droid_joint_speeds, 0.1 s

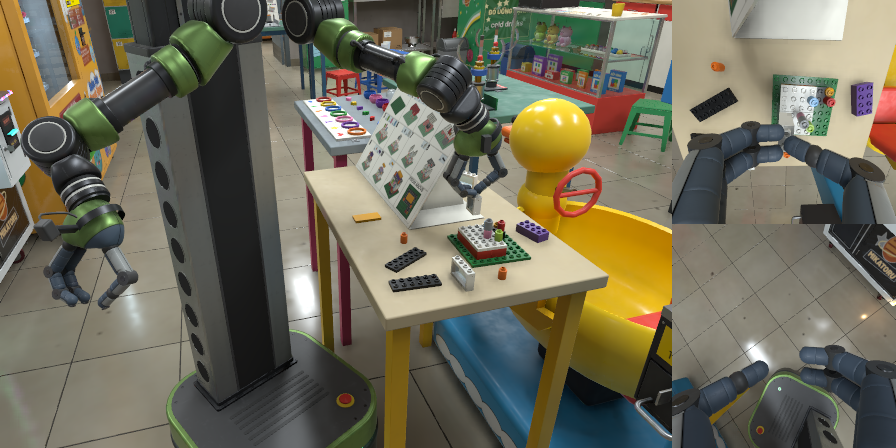R joints 94 -34 102 48 -81 33, 188 -381 120, 25 -34 -91, -86 -51 -4, 30, tips 0 -24 130, 12 23 131, -12 23 131. L joints 3 -18 98 -39 -59 -111, 368 303 130, 1 3 -100, 53 85 3, 0, tips 0 9 129, 12 -8 130, -12 -8 130. Torso joints 815. Base. Camera 861 -494 542, -67 58 -46, 67 74 -3

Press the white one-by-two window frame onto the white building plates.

[0.01, 0.00, 0.00, 0.00, -0.01, -0.01, 0.76, 0.000, 0.000, 0.000, 0.000, 0.000, 0.000, 0.000, 0.000, 0.000, -0.03, 0.01, -0.03, -0.02, 0.00, 0.05, 1.00, 0.000, 0.020, 0.010, 0.000, -0.011, 0.011, 0.000, -0.010, 0.010, 0.000, 0.000, 0.000, 0.00]
